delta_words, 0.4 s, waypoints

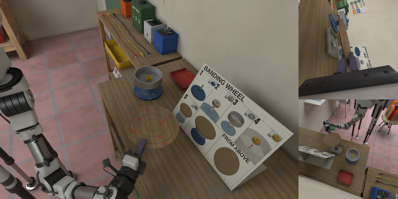R -24 657 423, 38 1 93, 0 -100 1, 10. Base. Camera 766, 0 71 71, 100 0 0

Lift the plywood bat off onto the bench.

R left 22 down 38 near 115 tipaway 1 cw 4 tipright 1 close 10 B500500500
